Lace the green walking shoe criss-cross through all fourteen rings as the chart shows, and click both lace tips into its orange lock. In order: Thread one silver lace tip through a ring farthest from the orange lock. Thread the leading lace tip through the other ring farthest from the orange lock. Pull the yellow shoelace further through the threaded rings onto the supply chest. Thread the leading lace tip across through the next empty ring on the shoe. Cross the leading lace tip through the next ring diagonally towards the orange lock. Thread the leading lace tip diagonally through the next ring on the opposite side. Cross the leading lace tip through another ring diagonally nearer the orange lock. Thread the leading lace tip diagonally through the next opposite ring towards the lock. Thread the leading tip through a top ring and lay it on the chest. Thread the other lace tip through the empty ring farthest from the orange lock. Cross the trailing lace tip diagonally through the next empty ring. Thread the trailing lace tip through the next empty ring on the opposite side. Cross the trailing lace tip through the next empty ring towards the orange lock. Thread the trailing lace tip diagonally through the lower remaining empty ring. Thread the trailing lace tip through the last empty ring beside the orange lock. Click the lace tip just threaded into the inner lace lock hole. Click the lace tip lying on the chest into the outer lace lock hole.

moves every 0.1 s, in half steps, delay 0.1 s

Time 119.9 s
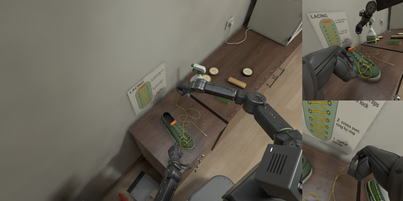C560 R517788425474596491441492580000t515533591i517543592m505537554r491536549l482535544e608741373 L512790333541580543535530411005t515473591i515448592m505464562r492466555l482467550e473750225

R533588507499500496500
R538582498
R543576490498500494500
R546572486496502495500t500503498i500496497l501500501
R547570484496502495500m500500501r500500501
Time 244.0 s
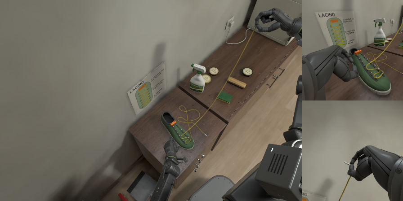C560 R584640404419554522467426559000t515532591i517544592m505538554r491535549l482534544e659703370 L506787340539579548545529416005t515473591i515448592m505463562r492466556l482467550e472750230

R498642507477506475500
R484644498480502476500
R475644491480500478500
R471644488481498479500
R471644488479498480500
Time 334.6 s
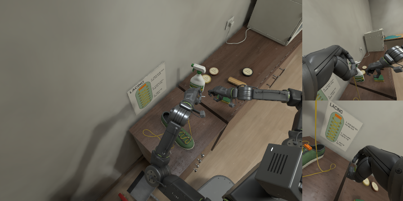C560 R562761399466594504432472568006t514526590i515553591m505536562r492533555l482533550e667727365 L535702372553577536498544410000t515468590i516457592m505463556r492465549l482466545e482730289

L483358496519480493500
L487358494522478496500
L490358491523478499500t500497498
L492356490524478501500t500496498i500504498r500500499
L497356488526476505500m500500499e512406508
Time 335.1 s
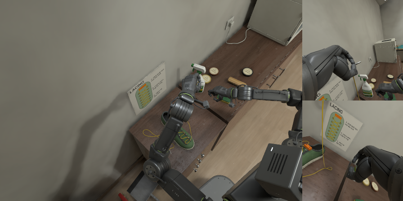C560 R562761399466594504432472568006t514526590i515553591m505536562r492533555l482533550e667727365 L532674372549569554512555418000t515468590i516456592m505463557r492465551l482466545e484714293

L501356487527476509500t501495498m500499498r500499498l501499499e509392494
L507358484530474510500i501505497e510390487
L509356484530474512500e518392486
L511358483531474514500e522390480
L512358482530474516500e530392478
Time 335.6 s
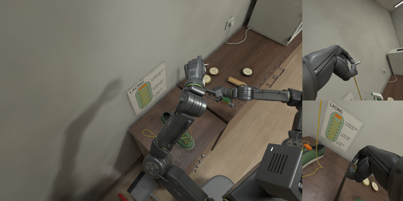C560 R562761399466594504432472568006t514526590i515553591m505536562r492533555l482533550e667727365 L532645371535559573521570432000t514468591i516457592m505462555r492465549l482465544e487692291

L512360482531474518500e535390469
L512364482530476516500e541400473
L511386483527480513500
L508412486521484511500
R499500496 L503448490
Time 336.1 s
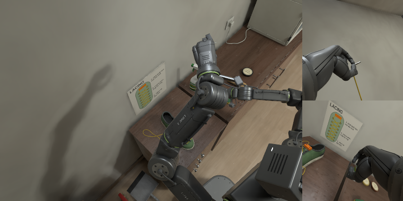C560 R562760399466594504432472568006t514526590i515553591m505536562r492533555l482533550e667727365 L534618369516547587522584451000t514468591i516457592m505462555r492464549l482465544e494673287

L500474496508494503500
L499490496t501496498
Lt501497498i501503498
Lm500501501r500500501l500501501
Lm500501502
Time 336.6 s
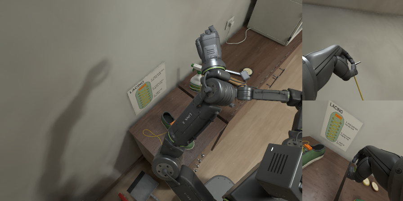C560 R562761399466594504432472568006t514526590i515553591m505536562r492533555l482533550e667727365 L534613369512543589522587455000t515468591i516457592m505462555r492464549l482465544e495671287

Lt500497499r500501502
hold
L498500494
hold
hold
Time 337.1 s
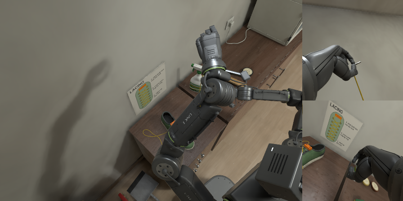C560 R562761399466594504432472568006t514526590i515553591m505536562r492533555l482533550e667727365 L534613369512543589522587455000t515468591i516457592m505463557r492465551l482466545e495671287

hold
hold
hold
hold
hold
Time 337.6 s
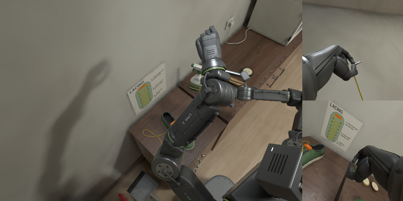C560 R562761399466594504432472568006t514526590i515553591m505536562r492533555l482533550e667727365 L534613369512543589522587455000t515468591i516457592m505463557r492466551l482466545e495671287

hold
hold
hold
hold
hold
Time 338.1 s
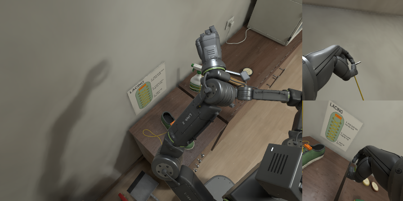C560 R562761399466594504432472568006t514526590i515553591m505536562r492533555l482533550e667727365 L534613369512543589522587455000t515468591i516457592m505463557r492466551l482466545e495671287

hold
hold
hold
hold
hold
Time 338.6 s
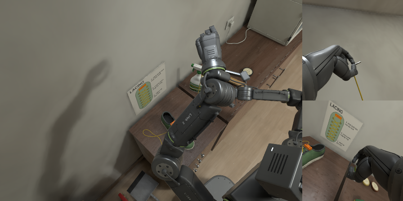C560 R562761399466594504432472568006t514526590i515553591m505536562r492533555l482533550e667727365 L534613369512543589522587455000t515468591i516457592m505463557r492466551l482466545e495671287

hold
hold
hold
hold
hold
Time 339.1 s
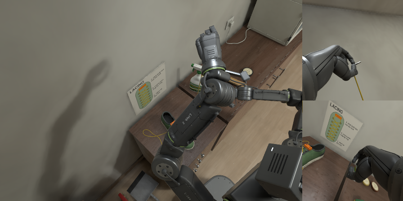C560 R562761399466594504432472568006t514526590i515553591m505536562r492533555l482533550e667727365 L534613369512543589522587455000t515468591i516457592m505463557r492466551l482466545e495671287

hold
hold
hold
hold
hold
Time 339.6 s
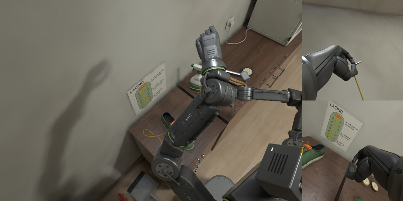C560 R562761399466594504432472568006t514526590i515553591m505536562r492533555l482533550e667727365 L534613369512543589522587455000t515468591i516457592m505463557r492466551l482466545e495671287

hold
hold
hold
hold
hold
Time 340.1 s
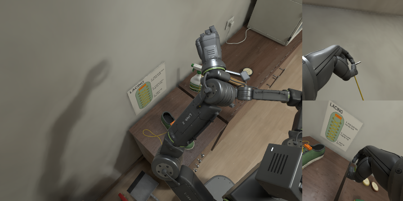C560 R562761399466594504432472568006t514526590i515553591m505536562r492533555l482533550e667727365 L534613369512543589522587455000t515468591i516457592m505463557r492466551l482466545e495671287

hold
hold
hold
hold
hold
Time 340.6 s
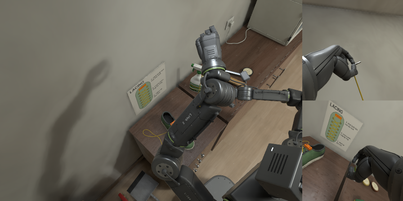C560 R562761399466594504432472568006t514526590i515553591m505536562r492533555l482533550e667727365 L534613369512543589522587455000t515468591i516457592m505463557r492466551l482466545e495671287

hold
hold
hold
hold
Rt500499500 L502478493505496502500
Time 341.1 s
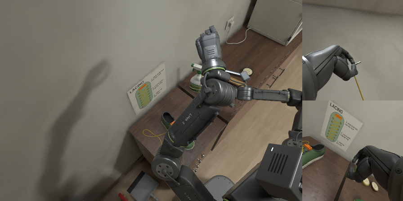C560 R562761399466594504432472568006t514526590i515553591m505536562r492533555l482533550e667727365 L534613369512543589522587455000t515468591i516457592m505463557r492466551l482466545e495671287

R498500494t500502499i500498499m500500499r500500499 L505456491509492505500
R495508483497498503500t500501500i500499500m500501500r499500500 L508424488516486509500
R488520464494494507500t500502500i500498500 L510402487520482512500
R478540438487490511500t501503499i501497499m500500498r500500498l500500498 L511388485525480514500
R469556415481488518500i501496499m500500497 L511384485526478516500
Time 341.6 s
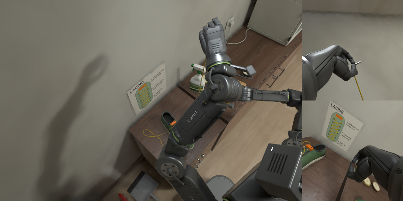C560 R561763396464593502431472567005t514527590i515552591m505537562r491533555l482533550e667728365 L535601368503536593521591464000t515468591i516457592m505463557r492466551l482466545e504664286

R461568399478486521500t500499500i500499500m500500501r500500501l500500501 L509382486527476515500t500496498i500504498
R458572392476484522500i499502501m500500502r500500502l500500501 L510384487527476515500r500500499e598440481
R456574388475484523500t499498501m500500502 L510398487524480512500m500500499r500499499e598444477
R458576388475484523500m500500501 L508416486521484511500t501495498i501505497r500499498l500499499e588454478
R458576388475484525500t500500501 L504444488m500499498e563474486
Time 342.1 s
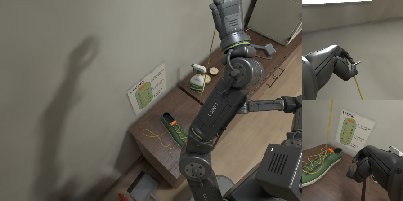C560 R552777376452586484429472565005t514527590i515552591m505537562r492533556l482533550e664739363 L537578367487520597516597482000t514468591i516457592m505463556r492465550l482466545e522652282

R458572392476484522500
R464562409479486519500 L497486493
R472548429486490514500 Lt501496498i501504498
R485528456491494510500 L498498494502498499500t501497498i501503498m500501501r500500501l500501501
Lm500501502
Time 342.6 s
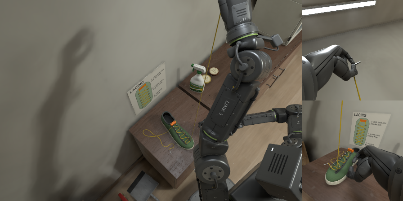C560 R545789358443576468427471562005t515527591i515552591m505537562r492533556l482533550e661751359 L537573366484515597514598487000t514468591i516457592m505462555r492465549l482465544e526650281

hold
Lr500501501
hold
hold
hold
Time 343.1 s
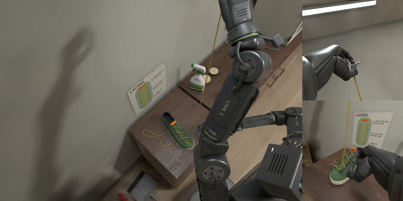C560 R544790355442574466427471561005t515527591i515552591m505537562r492533556l482533550e661754358 L537573366483515597514598488000t515469591i516457592m505463556r492466550l482466545e526650281

hold
hold
hold
hold
hold
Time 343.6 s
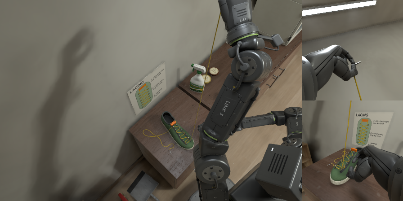C560 R544790355442574466427471561005t515527591i515552591m505537562r492533556l482533550e661754358 L537573366483515597514598488000t515469591i516457592m505463556r492466550l482466545e526650281

hold
hold
hold
hold
hold
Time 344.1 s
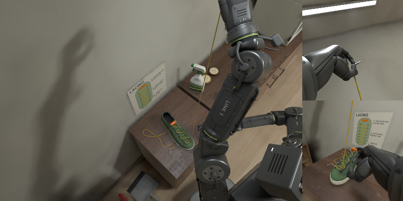C560 R544790355442574466427471561005t515527591i515552591m505537562r492533556l482533550e661754358 L537573366483515597514598488000t515469591i516457592m505463556r492466550l482466545e526650281

hold
hold
hold
hold
L484500481
L465502464e443500475
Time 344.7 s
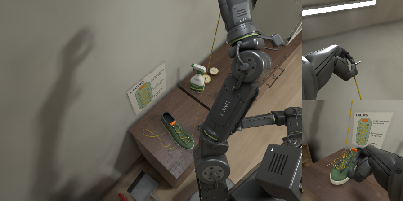C560 R544790355442574466427471561005t515527591i515552591m505537562r492533556l482533550e661754358 L537573366483515597514598488000t515469591i516457592m505463556r492466550l482466545e526651281

R499500496 L435504439e408504457
L410508419e388510445
L396510403
L389512397i500504498
L389512397t500496498
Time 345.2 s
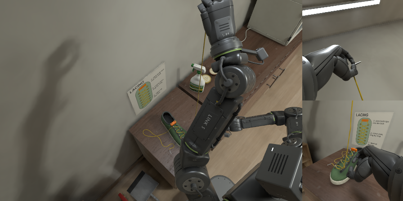C560 R544790355442574466427471561005t515527591i515552591m505537562r492533556l482533550e660754358 L522574353483514597515598488000t515469591i516457592m505463556r492466550l482466545e504653271

L389512397498502501500t500495498r500499499
L389514397498504501500i501505497m500499499l501499499
L387518398497506499500m500499498r499499498
L387524398499510498500
L386532401499514496500l500500499
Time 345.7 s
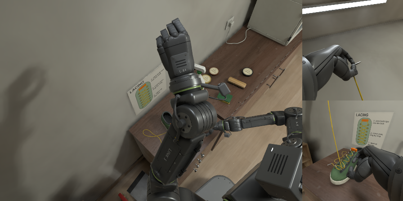C560 R544790355442574466427471561005t515527591i515552591m505537562r492533556l482533550e661754358 L499577334485515598514598487000t514468591i516457592m506462555r492465549l482465544e487661258

L386542405499520496500
L387548409497526497500e438568440
L389556413496532495500
L389564414498536494500
L396574420494538491500
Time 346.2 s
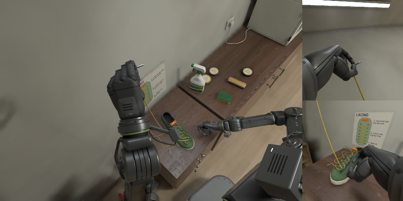C560 R544790355442574466427471561005t515527591i515552591m505537562r492533556l482533550e661754358 L476587316501517599515597483000t514469591i516457592m506462555r491465548l482466544e474675247

L401586427494538490500
L414602439489534487500
L430616452484528487500
L450628466480520486500e473586446
L469636480474512484500e479588435
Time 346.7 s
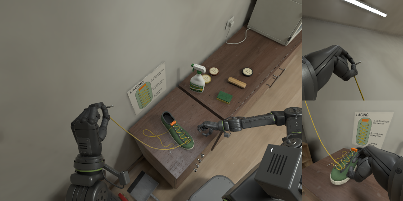C560 R544790355442574466427471561005t515527591i515552591m505537562r492533556l482533550e661754358 L458606303525522594518595474000t514469591i516457592m506462555r491465548l482466544e466692240

L490642495472504483500e486584422
L505644507469498482500
L514644514467494483500
L518646519466492483500
L521646520466490483500
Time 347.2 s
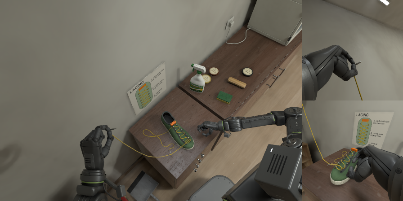C560 R544790355442574466427471561005t515527591i515552591m505537562r492533556l482533550e661753358 L456635303529535589528586457000t514469591i516457592m506462555r491465548l482466544e465707222

L521646520466490485500
L520646518466490485500
L520644518466490485500
L520644518466490483500
L518644519466490483500
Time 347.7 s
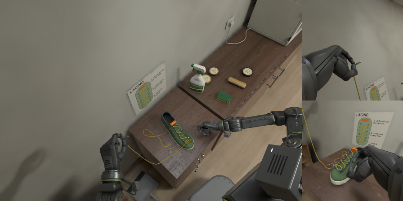C560 R544790355442574466427471561005t515527591i515552591m505537562r492533556l482533550e660754358 L459666307527552581541570442000t514469591i516457592m506462555r491465548l482466544e472711204

L518646519467490483500
L517646517468490485500
L517644517468490485500
L517644517466490485500
L518644519468490485500
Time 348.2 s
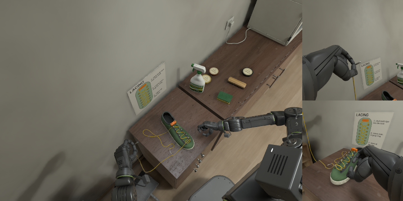C560 R544790355442574466427471561005t515527591i515552591m505537562r492533556l482533550e660754358 L462696310528566570552551432000t514469591i516457592m506462555r491465548l482466544e476709196

L520644518468490485500
L521644520469492486500
L523644521470492488500
L527642524473494491500
L531642524476494494500
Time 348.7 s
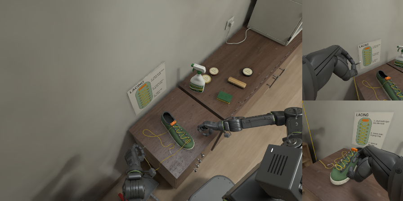C560 R544790355442574466427471561005t515527591i515552591m505537562r492533556l482533550e660754358 L466726314531576556561530426000t514469591i516457592m506462555r491465548l482466544e474712199

L534640527478496498500
L539640528481498501500
L541638529482502503500e477554550
L545638532483502505500
L545636534485504506500
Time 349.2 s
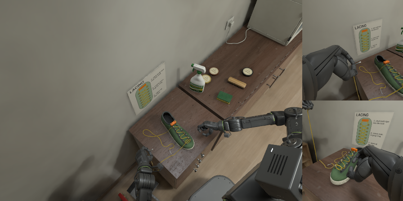C560 R544790355442574466427471561005t515527591i515552591m505537562r492533556l482533550e660754358 L473755320531583545562518424000t514469591i516457592m506462555r491465548l482466544e470722207

L547636533486504508500
L550634534490502506500
R499498498502500499500 L557632536
R490498497506502498500 L567628538498496501500
R479498495511506496500 L575620544505492496500
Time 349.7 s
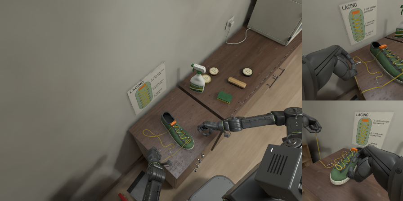C560 R544790355442574467427471561005t515527591i515552591m505537562r492533556l482533550e660754358 L482783327529588538560514421000t514469591i516457592m506462555r491465548l482466544e469739219

R463498493519512493500 L585614546512486491500
R449500490526518490500 L590604549519482488500e561626545
R442498488531520490500 L592588550519482488500
R437500488532522489500 L588572549517486489500
R433510483531520490500 L578548545512490493500
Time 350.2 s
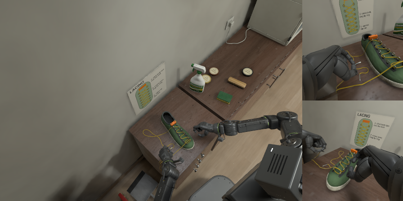C560 R535791355445582483431466563005t515527591i515552591m505537562r492533556l482533550e649765355 L499804337531582548568516429000t514469591i516457592m506462555r491465548l482466544e481763228

R434522479527518492500e410562467 L565530541
R444536477519512493500 L555516536
R457540478511508496500 L544510530t501496498i501503498
R476532483 L531504520m500501501r500500501l500500501
Lm500501502
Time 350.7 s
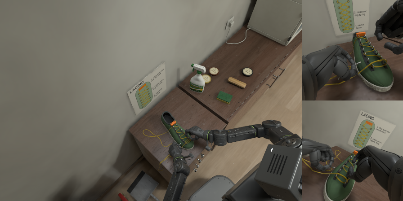C560 R523797352448586501435460564005t515527591i515552591m505537562r492533556l482533550e636775349 L511810345531579552571517431000t514469591i516457592m506462555r491465548l482466544e489772235

Lr500501502l500501502
hold
hold
hold
hold
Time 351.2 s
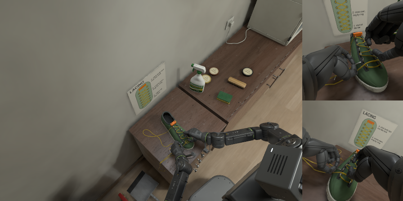C560 R523798351449586501435460565005t515527591i515552591m505537562r492533556l482533550e635776348 L513810345531579552571517432000t515469591i517457592m506463556r491466550l482467546e489773236

L501498502
R503500501
hold
hold
hold
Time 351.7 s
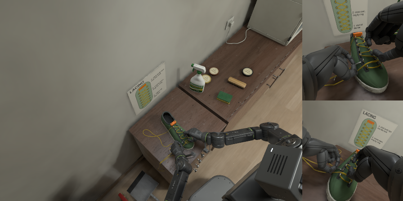C560 R523798351449586501435460565005t515527591i515552591m505537562r492533556l482533550e635776348 L513810346531579552571517432000t515469591i517457592m506463556r491466550l482467546e489773236

hold
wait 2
L502500499
L502500499502500499500
L502498499503500497500
R499502498497502497500 L502498499505502496500
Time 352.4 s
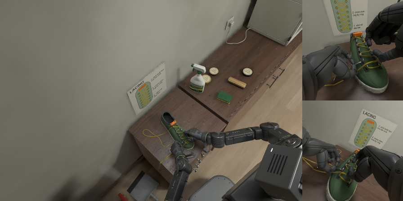C560 R523798351449586501435460565005t515527591i515552591m505537562r492533556l482533550e635776348 L513810346532579553571518432000t515469591i517457592m506463556r491466550l482467546e490773236

R499504498496502495500 L502498499507502495500
R497506499493504494500 L502500499507502495500
R497506499493504492500 L502500499506502493500
R498506501492506490500 L502500499506502493500
R498506501492506490500 L502498499506502493500
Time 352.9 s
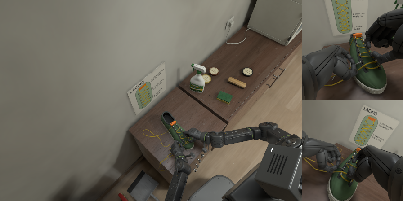C560 R522800351452588499435466568005t515527591i515552591m505537562r492533556l482533550e633776348 L513810346535575555571517431000t515469591i517457592m506463556r491466550l482467546e490773234

R498508501492506490500 L504498500507502495500e499498498
R497508499492506490500 L505496502
R499508498493504492500 L510494505
R499506498493504492500 L514492508
R500506500493504494500 L517492511
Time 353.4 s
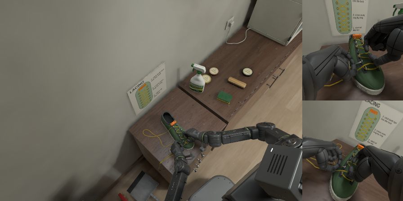C560 R522801351458590495436474572005t515527591i515552591m505537562r492533556l482533550e630776348 L514809347538573557570518431000t515469591i517457592m506463556r491466550l482467546e490773235

R500504500493504494500 L518490512
L515492511
R500500500 L511494506
hold
hold
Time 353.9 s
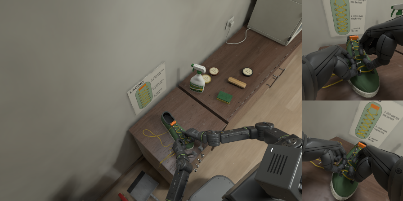C560 R522802352460591493436478574005t515527591i515552591m505537562r492533556l482533550e629776349 L517808349538573557570518431000t515469591i517457592m506463556r491466550l482467546e491774237

hold
hold
hold
hold
R499508498499500503500
R497516497498500505500
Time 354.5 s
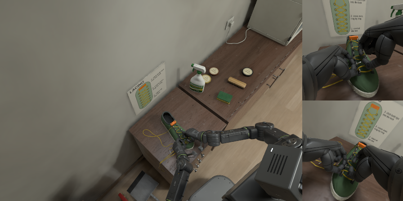C560 R521802352460591493436478574005t515527591i515552591m505537562r492533556l482533550e629776349 L517808349538573557570518431000t515469591i517457592m506463556r491466550l482467546e491774237

R492524497
R490526497
hold
R497510497
hold
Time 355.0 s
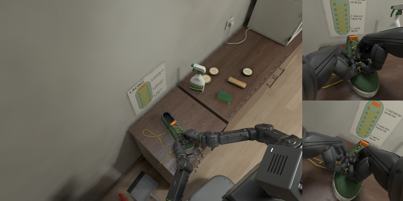C560 R520807351458590492437477574005t515527591i515552591m505537562r492533556l482533550e628777347 L517808349538573557570518431000t515469591i517457592m506463556r491466550l482467546e491774237

Rt500503500i500498500
Rt500505500i500495500
hold
Ri500495500
Rt500503500i500495500
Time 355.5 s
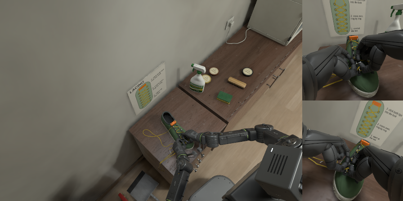C560 R520807351458590492437477574000t514531591i515548592m505537562r492533556l482533550e628777346 L517808349538573557570518431000t515469591i517457592m506463556r491466550l482467546e491774237

Rt500503500
Rt500501500i501495499 Lm500500501l501500500
Rt500501499i500498499 Lt500498499i500501499m500500502r500500501l501500501
Rt501504497i501495497m500500498r500501498l501500499 Lt500502499i499495499m500500504r501501502l501500503
Rm500500497r500500497l501500498 Lt500504500i499492500m500500505r501502503
